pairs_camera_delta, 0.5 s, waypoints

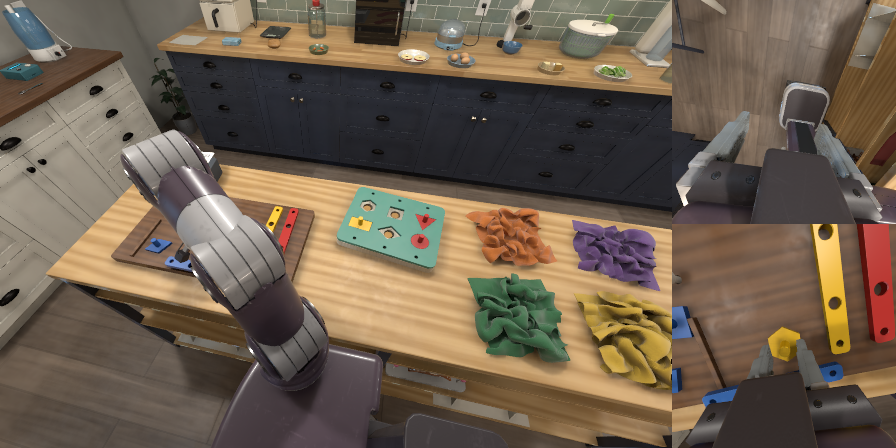R -333 68 817, 5 45 89, 96 21 -17, 36. L -416 529 301, 0 62 78, 21 -76 61, 94. Base. Head -78 51. Camera 752, 0 -62 -78

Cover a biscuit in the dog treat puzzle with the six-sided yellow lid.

R: position x=+0 y=+10 z=+13 rotation rx=+0.1 ry=+0.0 rz=+0.0 | L: position x=+0 y=+0 z=+0 | base forward=+0 left=+0 turn_left=+0.0
